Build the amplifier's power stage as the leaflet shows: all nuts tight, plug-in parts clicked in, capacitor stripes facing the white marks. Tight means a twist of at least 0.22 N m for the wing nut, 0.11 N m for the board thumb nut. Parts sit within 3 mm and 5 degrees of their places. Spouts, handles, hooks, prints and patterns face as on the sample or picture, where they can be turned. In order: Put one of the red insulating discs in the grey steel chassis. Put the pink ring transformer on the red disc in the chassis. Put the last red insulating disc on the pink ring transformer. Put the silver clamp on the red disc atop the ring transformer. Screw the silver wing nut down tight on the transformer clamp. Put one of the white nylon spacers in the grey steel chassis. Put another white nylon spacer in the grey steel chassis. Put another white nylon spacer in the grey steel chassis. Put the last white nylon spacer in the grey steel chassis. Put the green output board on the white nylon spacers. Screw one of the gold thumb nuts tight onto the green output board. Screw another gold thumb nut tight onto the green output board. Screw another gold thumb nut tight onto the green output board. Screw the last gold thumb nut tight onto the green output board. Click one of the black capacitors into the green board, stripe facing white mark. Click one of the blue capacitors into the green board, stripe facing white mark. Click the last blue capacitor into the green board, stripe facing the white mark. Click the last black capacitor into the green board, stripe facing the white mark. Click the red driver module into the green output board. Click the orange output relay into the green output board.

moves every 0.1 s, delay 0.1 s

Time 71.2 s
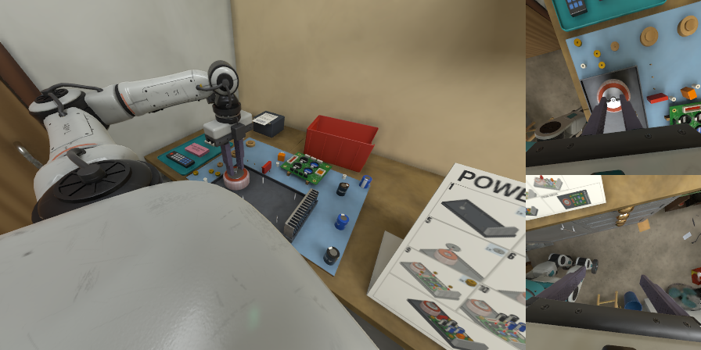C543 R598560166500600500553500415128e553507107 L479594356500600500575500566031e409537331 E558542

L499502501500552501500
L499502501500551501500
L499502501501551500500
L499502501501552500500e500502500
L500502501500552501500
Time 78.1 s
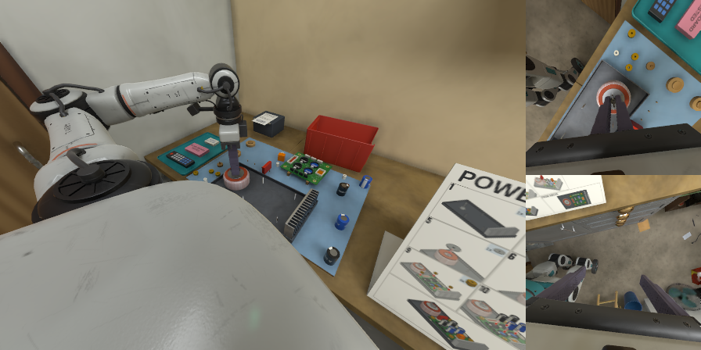C543 R598560166500600500553500415128e553507107 L479595356499600500498500600012e409538331 E558542

L500501500500553500500
L500501500500553500500e499503500
L500501500500553500500
L500501500500553500500
L500501500500553500500
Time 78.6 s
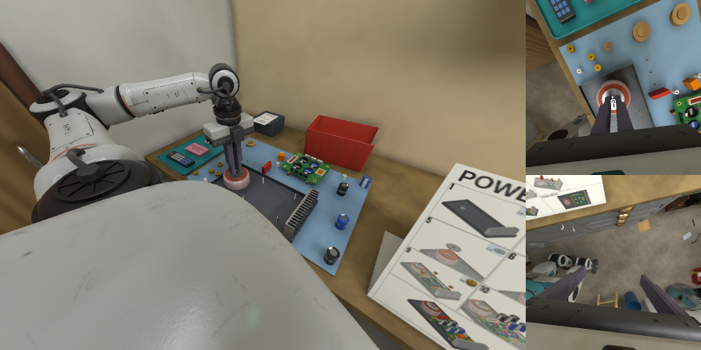C543 R598560166500600500553500415128e553507107 L479595356499600500584500555012e409538330 E558542

L500501500500554500500e498501499
L500501500500554500500
L500501500500553500500
L500501500500553500500e499503500
L500501500500551500500
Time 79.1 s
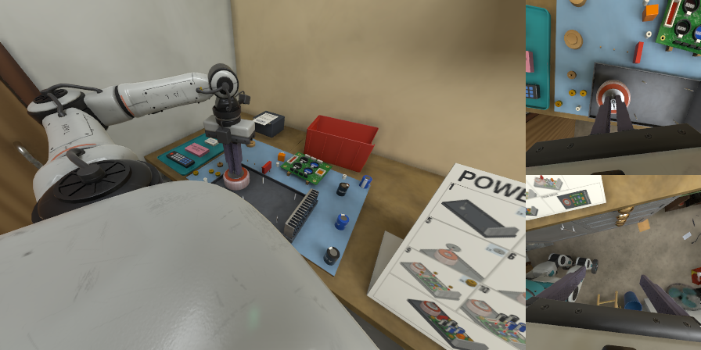C543 R598560166500600500553500415128e553507107 L479596356500600501591500458012e409538330 E558542

L500500500500542500500
L500500500500530500500
L500500500500519500500
L500500500500511500500
L500500500500505500500
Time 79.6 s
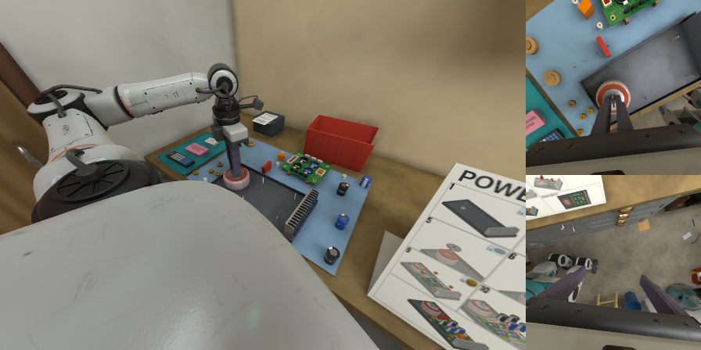C543 R598560166500600500553500415128e553507107 L479595356500600500550500414012e409538330 E558542

hold
hold
L500500500500500500528
hold
hold
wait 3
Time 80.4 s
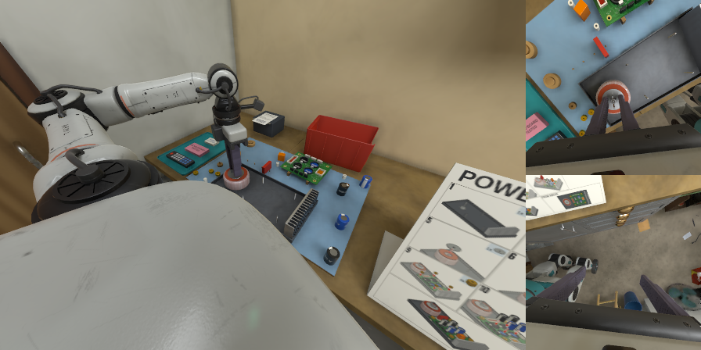C543 R598560166500600500553500415128e553507107 L479595356500600500548500412035e409538330 E558542

L500500500500487500500
L500500500500465500500e500502501
L500500500500450500500
L500500500500446500500
L500500500500445500500
